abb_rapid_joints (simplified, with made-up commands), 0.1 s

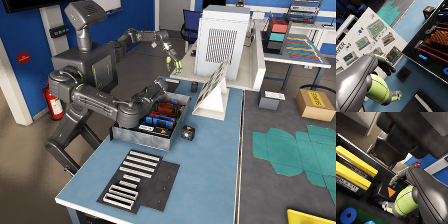R joints 77 6 -89 94 122 -93 -91, 249 42 61, -15 -2 -99, -99 0 15, 35, tips 16 20 124, 20 70 126, 8 70 126, -10 43 56, -22 42 51. L joints 88 101 -74 127 94 -64 7, 361 375 187, 1 0 -100, -94 34 -1, 45, tips 15 -17 125, 24 -77 125, 7 -77 125, -10 -40 66, -22 -39 60. Torso joints 419. Base. Camera 704 -882 745, -23 80 -56, 95 30 3
T_ROB_R: MoveAbsJ [76.5,6.1,-89.5,93.8,121.9,-92.5,-90.9], v10, fine, tool0;
T_ROB_R: g_MoveTo 35.2;
T_ROB_R: Set_thumb [15.8,19.6,124.2];
T_ROB_R: Set_index [19.6,69.8,125.5];
T_ROB_R: Set_middle [7.7,69.8,126.0];
T_ROB_R: Set_ring [-10.3,42.6,56.0];
T_ROB_R: Set_little [-22.0,42.1,50.9];
T_ROB_L: MoveAbsJ [88.1,100.7,-74.4,126.6,94.0,-63.7,7.4], v10, fine, tool0;
T_ROB_L: g_MoveTo 45.1;
T_ROB_L: Set_thumb [14.6,-16.9,124.8];
T_ROB_L: Set_index [23.6,-77.1,125.4];
T_ROB_L: Set_middle [6.7,-77.0,125.0];
T_ROB_L: Set_ring [-10.0,-40.1,66.3];
T_ROB_L: Set_little [-21.6,-38.7,60.0];
Set_torso [419.3];
Set_base [0.0,0.0,0.0];

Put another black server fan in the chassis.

T_ROB_R: MoveAbsJ [76.7,6.1,-89.1,93.5,122.3,-93.0,-91.0], v20, fine, tool0;
T_ROB_R: g_MoveTo 48.0;
T_ROB_R: Set_thumb [15.8,10.6,123.2];
T_ROB_R: Set_index [18.7,80.8,125.5];
T_ROB_R: Set_middle [7.7,79.8,125.0];
T_ROB_R: Set_ring [-10.3,41.6,58.0];
T_ROB_R: Set_little [-22.0,41.1,52.0];
T_ROB_L: MoveAbsJ [86.4,92.6,-74.6,125.3,93.9,-62.9,4.6], v400, fine, tool0;
T_ROB_L: g_MoveTo 51.5;
T_ROB_L: Set_thumb [14.6,-12.9,124.6];
T_ROB_L: Set_index [23.6,-79.9,125.2];
T_ROB_L: Set_middle [6.7,-79.8,124.9];
T_ROB_L: Set_ring [-10.3,-40.5,65.4];
T_ROB_L: Set_little [-21.4,-38.6,60.0];
Set_base [-0.1,-0.1,0.0];
